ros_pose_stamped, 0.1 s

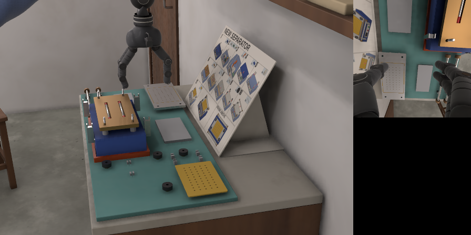R 731 199 124, -2 -1 -100, -100 -4 2, 116, tips 0 -71 178, 15 67 179, -15 67 179. Base. Camera 577 -1286 650, 15 90 -41, 98 -18 -2
pose: {position: {x: 0.7305, y: 0.1990, z: 0.1244}, orientation: {x: 0.722, y: -0.692, z: -0.002, w: 0.010}}
gripper: {position: 0.1158}
thumb: {thumb_x: 0.0000, thumb_y: -0.0715, thumb_z: 0.1779}
index: {index_x: 0.0152, index_y: 0.0669, index_z: 0.1787}
middle: {middle_x: -0.0152, middle_y: 0.0666, middle_z: 0.1787}
base: {forward: 0.0000, left: 0.0000, turn_left: 0.000}

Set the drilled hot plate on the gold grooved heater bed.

pose: {position: {x: 0.7598, y: 0.2394, z: 0.0972}, orientation: {x: 0.722, y: -0.692, z: 0.001, w: 0.004}}
gripper: {position: 0.0973}
thumb: {thumb_x: 0.0000, thumb_y: -0.0535, thumb_z: 0.1779}
index: {index_x: 0.0152, index_y: 0.0539, index_z: 0.1787}
middle: {middle_x: -0.0152, middle_y: 0.0536, middle_z: 0.1787}
base: {forward: 0.0000, left: 0.0001, turn_left: 0.000}
